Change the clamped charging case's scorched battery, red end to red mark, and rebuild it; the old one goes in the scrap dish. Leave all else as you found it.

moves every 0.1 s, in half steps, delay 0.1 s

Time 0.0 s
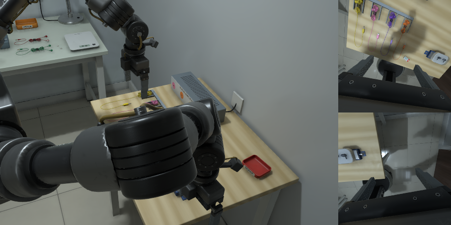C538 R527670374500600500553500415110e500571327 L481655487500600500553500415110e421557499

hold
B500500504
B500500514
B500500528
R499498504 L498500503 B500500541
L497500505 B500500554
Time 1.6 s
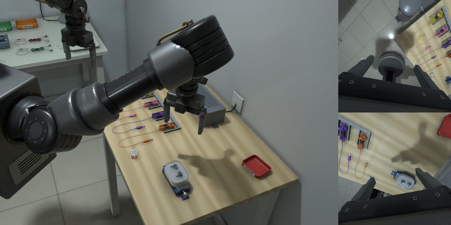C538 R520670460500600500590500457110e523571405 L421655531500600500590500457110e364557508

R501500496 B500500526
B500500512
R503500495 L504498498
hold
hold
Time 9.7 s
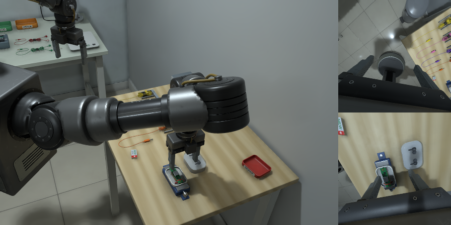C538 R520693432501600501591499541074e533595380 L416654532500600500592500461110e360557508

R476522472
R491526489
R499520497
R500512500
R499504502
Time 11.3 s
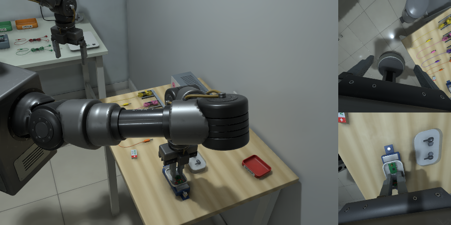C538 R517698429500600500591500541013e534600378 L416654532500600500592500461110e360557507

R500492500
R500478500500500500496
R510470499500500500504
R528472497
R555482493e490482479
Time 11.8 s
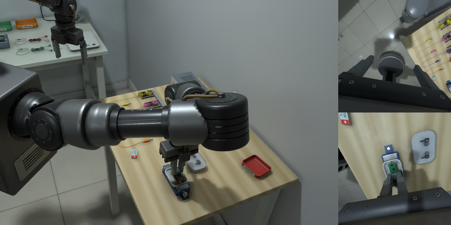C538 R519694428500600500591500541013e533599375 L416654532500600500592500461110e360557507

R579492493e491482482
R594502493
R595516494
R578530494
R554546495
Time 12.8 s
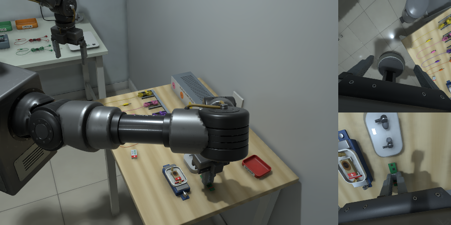C538 R543705426500600500591500541013e534605374 L416654532500600500592500461110e360557507

R499508502
hold
hold
R500500500
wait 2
R500500500500500500512
hold
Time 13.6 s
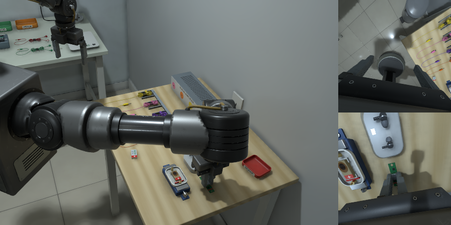C538 R543707427500600500591500541013e535606375 L416654532500600500592500461110e360557507

hold
hold
R498492499
R498478499
R496460499
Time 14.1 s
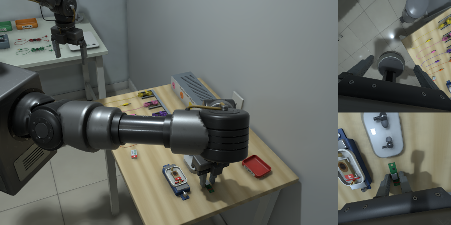C538 R543705426500600500591500541025e534605374 L416654532500600500592500461110e360557507

R490446501
R469442503
R442448504
R417464505
R405482506
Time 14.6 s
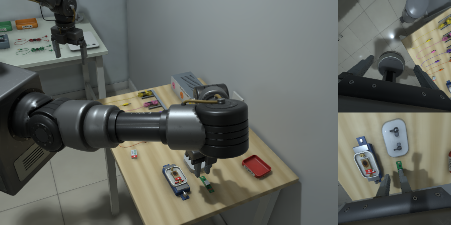C538 R533694427500600500591500541025e532598372 L416654532500600500592500461110e360557507

R407498506
R420510504
R446520505
R473530504
R492532502
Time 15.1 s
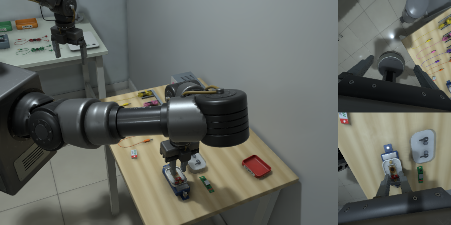C538 R517696429500600500591500541025e534597378 L416654532500600500592500461110e360557507

R500526500
R500518500
R500510500
hold
R500502500
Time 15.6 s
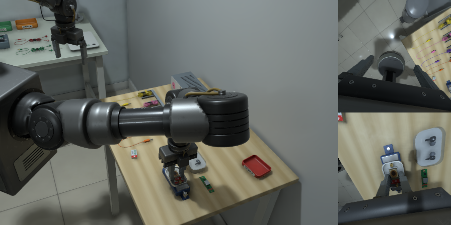C538 R517700429500600500591500541025e534599379 L416654532500600500592500461110e360557507

hold
hold
hold
R497498501500500500490
hold
R500500500
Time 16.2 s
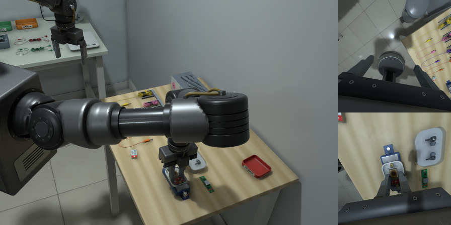C538 R517700429500600500591500541019e534599379 L416654532500600500592500461110e360557507

hold
R500498500
R500486500500500500495
R502472501
R518462505500502500500
R541460511
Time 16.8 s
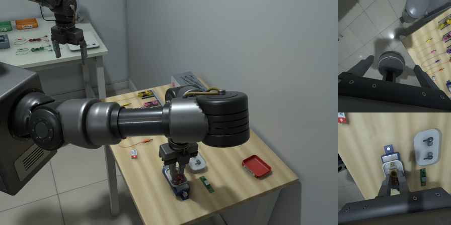C538 R518696429500600500591500541019e534597378 L416654532500600500592500461110e360557507

R577472518500504500500
R606488525498504499500
R626498531498506499500
R632500533501506498500
R634498534501508498500
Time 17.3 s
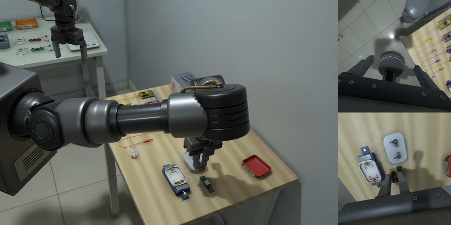C538 R542693435499600500593501537019e533594382 L416654532500600500592500461110e360557507

R634498534501508498500
R634500534499508497500
R633500535501506498500
R629502533501506498500
R619504531
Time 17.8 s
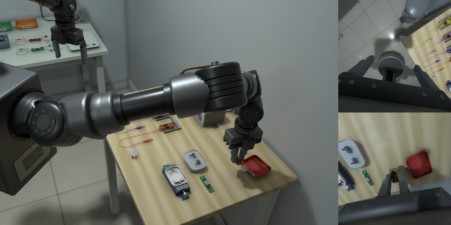C538 R574693442499600500595501532019e534594402 L416654532500600500592500461110e360557507

R590516524499504497500
R559528516
R529534507
R512530501
R503520499
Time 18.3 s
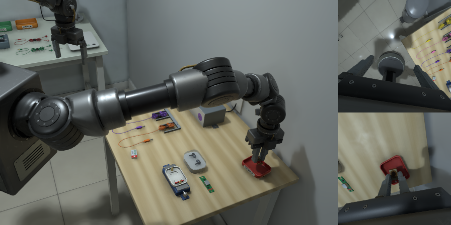C538 R588698445500600500595500530019e535602416 L416654532500600500592500461110e360557507

R498512499
hold
hold
R500500500
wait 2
R499508502
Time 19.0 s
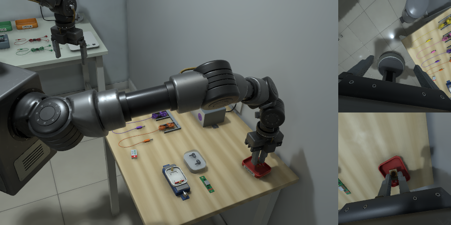C538 R588700445500600500595500530019e535603416 L416654532500600500592500461110e360557507

R500518500
R498526499
R498526499
R500520500e499504504
R500512500e498496503
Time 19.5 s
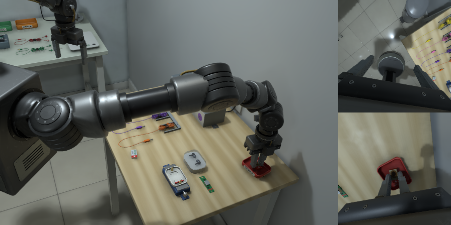C538 R588705445500600500595500530019e535606417 L416654532500600500592500461110e360557507

R500504500
hold
hold
hold
R500502500500500500510
R500502500500500500509
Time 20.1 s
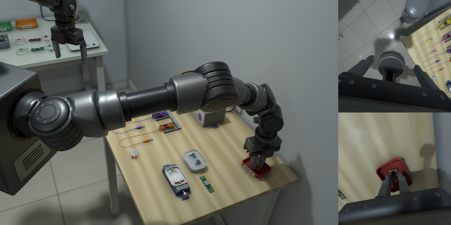C538 R588705445500600500595500530019e535606418 L416654532500600500592500461110e360557508

hold
hold
R500490500
R500476500
R490456501
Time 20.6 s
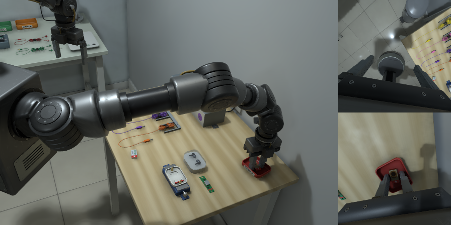C538 R588705445500600500595500530028e535605417 L416654532500600500592500461110e360557508

R476440503501502498500
R442438507500504500500
R400454510500504500500
R367474512499506502500
R353490515500506500500
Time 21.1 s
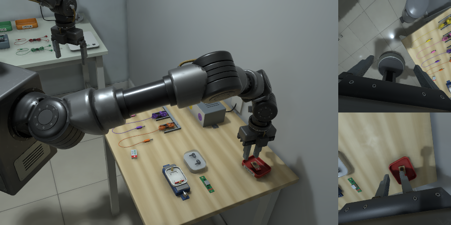C538 R574693447501600500596499528028e533591406 L416654532500600500592500461110e360557508

R349498517499506502500
R346502518499506502500
R346500518501508503500
R345500517502508501500
R345500517501508503500
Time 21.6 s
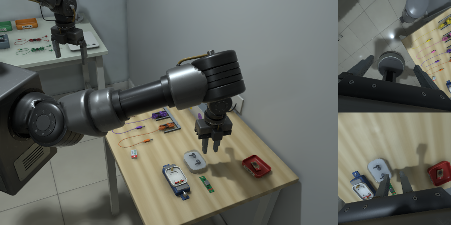C538 R539693451501600500597499523028e532587401 L416654532500600500592500461110e360557508

R345502517499508502500
R346502518499508502500
R344502518499506502500
R349504517501506503500
R352508517501506503500
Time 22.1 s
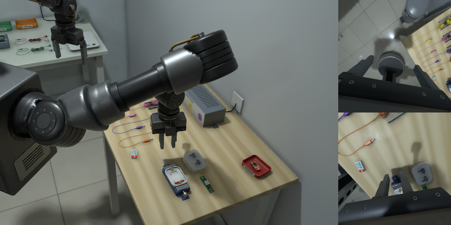C538 R503692456501600500599499517028e526581421 L416654532500600500592500461110e360557507

R376520513
R412538509498504503500
R451546506
R479540503
R494528501
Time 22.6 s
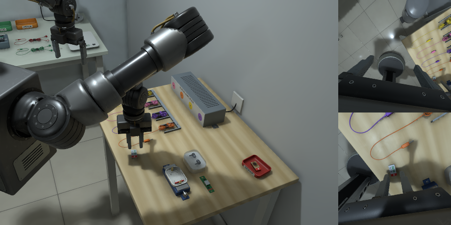C538 R481699458501600500599499514028e518584443 L416654532500600500592500461110e360557508

R498516499
hold
R500502500
hold
hold
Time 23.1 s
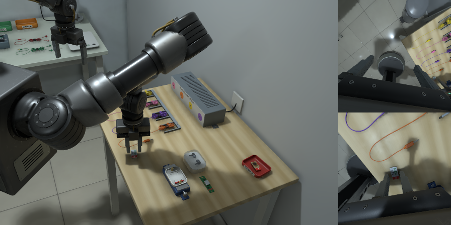C538 R481702458500600500599500514028e519586443 L416654532500600500592500461110e360557508

hold
R498508499500500500504
R498514499
R500520500
R500520500
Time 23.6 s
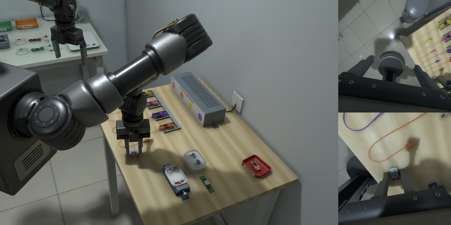C538 R481704458500600500599500514032e519588444 L416654532500600500592500461110e360557508

R500516500
R500508500
hold
hold
R500500500500500500483
hold
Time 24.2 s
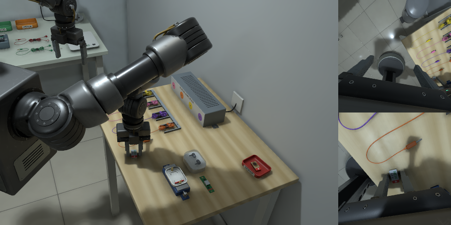C538 R481706458500600500599500514032e519590445 L416654532500600500592500461110e360557508

hold
hold
R498498499
R498486499501500498495
R501470498
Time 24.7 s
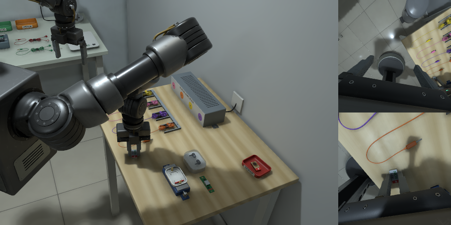C538 R481706458500600500599500514019e519589445 L416654532500600500592500461110e360557508

R509450494500496500500
R518440483500492500500
R542444466500488500500
R563458448500486500500
R580476438500484500500e557508357
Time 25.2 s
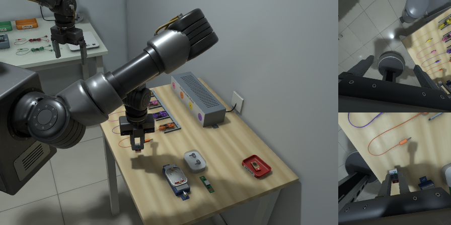C538 R488694453500600501598500521019e523580429 L416654532500600500592500461110e360557508

R586490432500482500500
R587498431498480499500
R585500430498480499500
R584500431498482499500
R578504437498486499500
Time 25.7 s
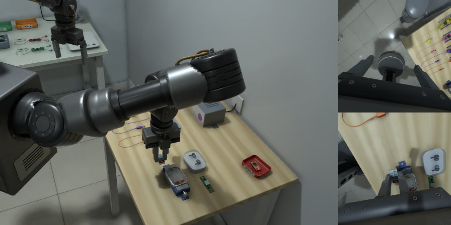C538 R508693436499600501593500536019e533589392 L416654532500600500592500461110e360557508

R563512448499488497500
R546520463499492497500
R524522482
R511520495
R501514498498500499500
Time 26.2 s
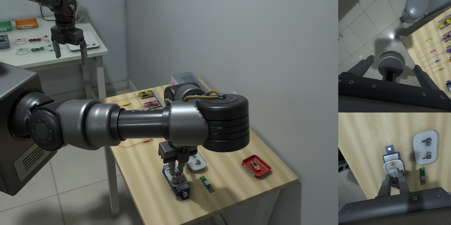C538 R517697429500600501591500541019e534600377 L416654532500600500592500461110e360557508

R500508500
hold
hold
hold
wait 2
R500502500
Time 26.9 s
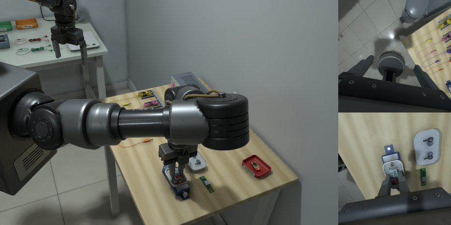C538 R517698429500600500591500541019e534600378 L416654532500600500592500461110e360557508

R499506502
R499510502
R500512500
R500512500
R500510500
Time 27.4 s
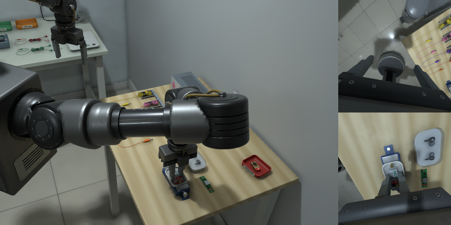C538 R517700429500600500591500541019e535601379 L416654532500600500592500461110e360557508

hold
hold
hold
R500500500
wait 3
R500500500500500500510
R500500500500500500506
hold
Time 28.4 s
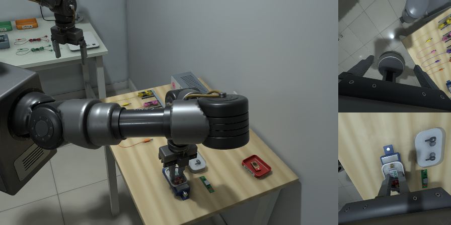C538 R517700429500600500591500541019e535601379 L416654532500600500592500461110e360557508

hold
hold
R498488499
R500476500
R513464499
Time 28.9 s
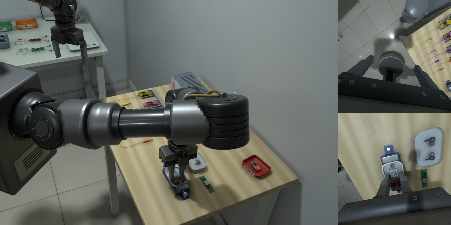C538 R517699429500600500591500541025e534600378 L416654532500600500592500461110e360557508

R531460497
R558468496e489482473
R584484493e490480479
R599500492e494490487
R597510492
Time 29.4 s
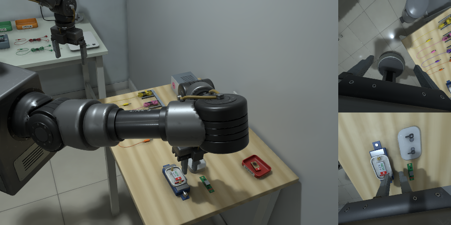C538 R532693428500600500591500541025e532597373 L416654532500600500592500461110e360557508

R575524492
R547536495
R520538499
R507532500
R502520501
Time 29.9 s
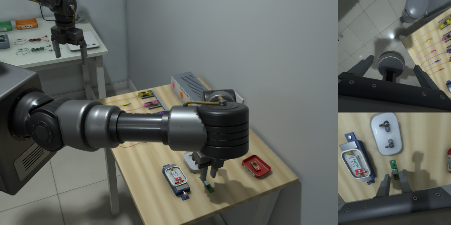C538 R543700427500600500591500541025e534602374 L416654532500600500592500461110e360557508

R500512500
hold
hold
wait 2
R499508502500500500503
R499516502
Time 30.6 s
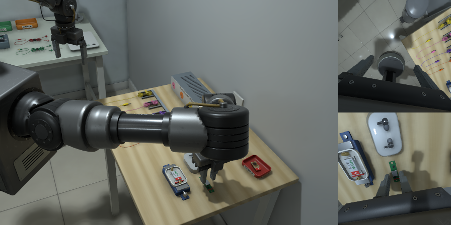C538 R543702427500600500591500541025e534603374 L416654532500600500592500461110e360557508

R500522500
R500522500
R500516500
hold
R500502500
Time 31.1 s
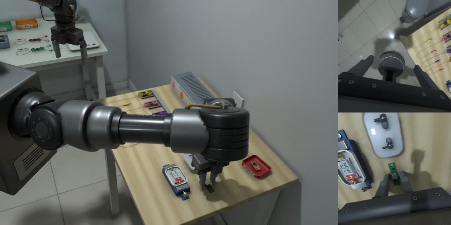C538 R543706427500600500591500541028e535605375 L416654532500600500592500461110e360557508

hold
hold
hold
R500500500500500500481
hold
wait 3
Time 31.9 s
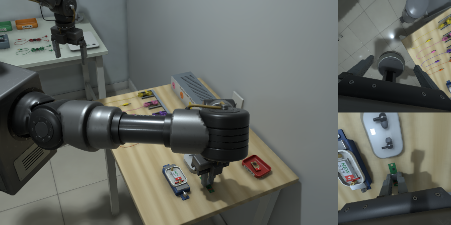C538 R543706427500600500591500541013e535605375 L416654532500600500592500461110e360557508

hold
R498492499500500500496
R498478499500500500504
R494460501
R487444501
R466440501
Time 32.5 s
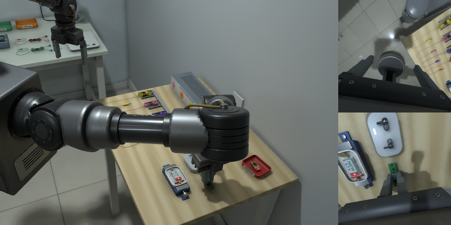C538 R542700427500600500591500541013e534602373 L416654532500600500592500461110e360557508

R437446504
R412464506
R402482507
R409494507
R426500506
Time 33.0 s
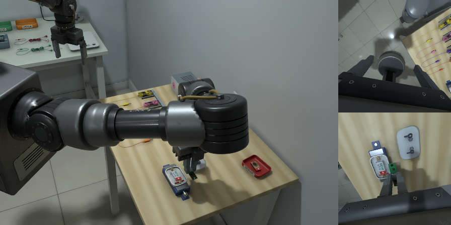C538 R523692428501600500591499541013e533596375 L416654532500600500592500461110e360557508

R452506504
R474512502
R492516502
R499512502
R500506500
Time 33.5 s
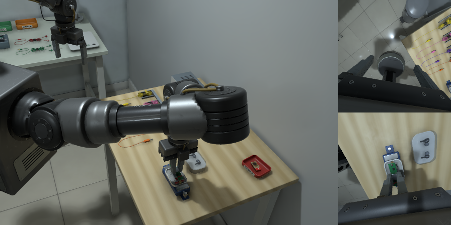C538 R517695429500600500591500541013e533596378 L416654532500600500592500461110e360557508

R500502500
hold
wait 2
R500502500
R500506500
R500508500
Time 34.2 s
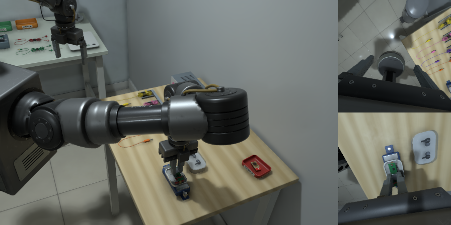C538 R517695429500600500591500541013e533596378 L416654532500600500592500461110e360557508

R500508500
R500508500
R500510500
R498510499
hold
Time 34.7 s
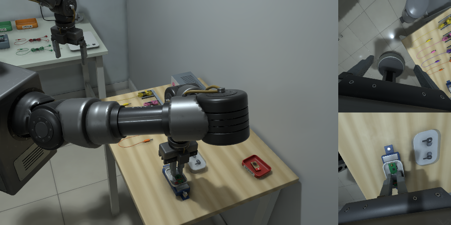C538 R517698429500600500591500541013e534598379 L416654532500600500592500461110e360557508

R500504500
hold
R500500500
hold
R500500500500500500540
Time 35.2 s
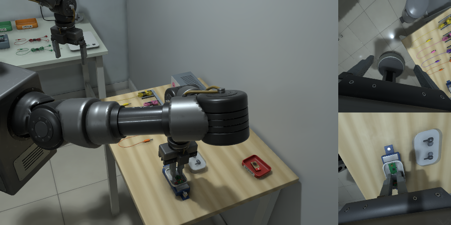C538 R517698429500600500591500541013e534598379 L416654532500600500592500461110e360557508

R500500500500500500540
R500500500500500500540
R500500500500500500540
R500500500500500500529
hold
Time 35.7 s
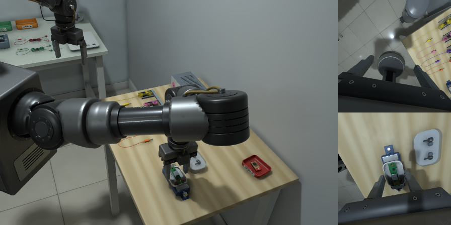C538 R517698429500600500591500541053e534598379 L416654532500600500592500461110e360557508

hold
hold
hold
hold
R500498500
R498484499
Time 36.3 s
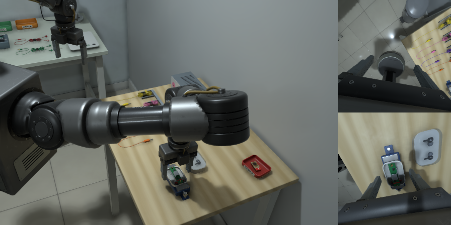C538 R517698429500600500591500541076e534598379 L416654532500600500592500461110e360557508

R502472504
R518470524
R540478548
R559488573
R570496585
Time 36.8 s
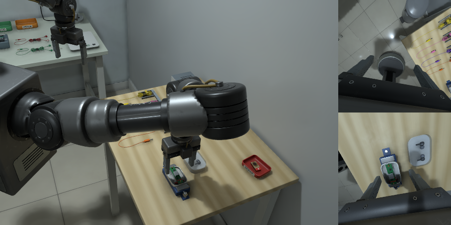C538 R522693434500600500591500541076e533592385 L416654532500600500592500461110e360557508

R563502578
R550506562
R528512533
R513518513
R502516501
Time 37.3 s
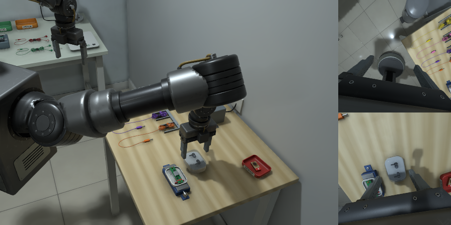C538 R534694449500600500591500541076e533589399 L416654532500600500592500461110e360557508

R500510500
R500504500
hold
hold
R498500499
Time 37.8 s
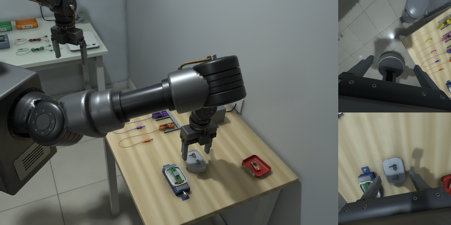C538 R534696449500600500591500541076e533590399 L416654532500600500592500461110e360557508

hold
R498508499
R500522500
R500538500
R502546501
R500540500
R500526500
